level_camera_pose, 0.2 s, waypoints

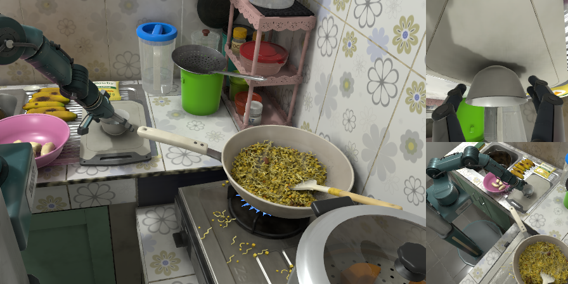R -236 653 979, 26 82 51, -90 0 44, 98, tips 0 -57 122, 10 55 123, -10 55 123. Camera 1495, 4 58 81, 100 -8 0
R441663495526582551410500544098t500500500i500500500m500500500

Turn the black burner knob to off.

R439654489526582551411500546099t500499500
